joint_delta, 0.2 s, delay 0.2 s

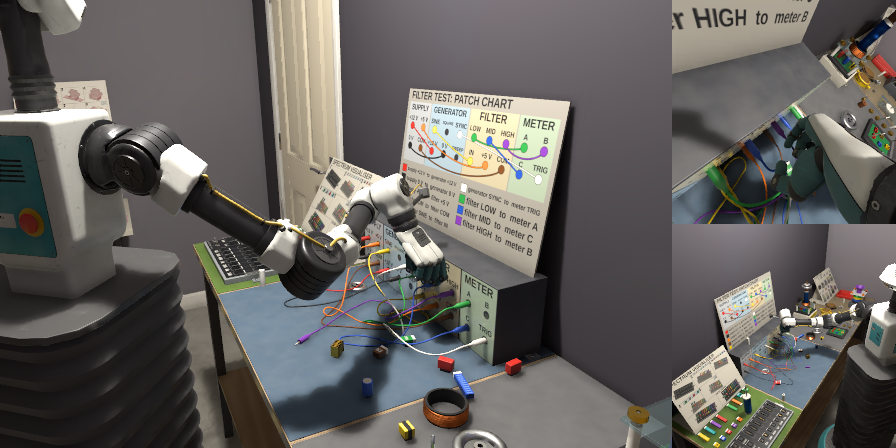R joints 12 50 87 23 -106 113, 377 -605 133, 19 12 -97, -47 -86 -20, 11, tips 18 29 107, 18 66 108, 6 43 74, -10 40 66, -21 39 59. Torso joints 446. Base. Camera -703 -717 637, 91 27 -32, 27 -96 -3

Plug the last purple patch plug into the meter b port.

R477514562572529269501t499500500i500500500m500500500r500500500l500500500
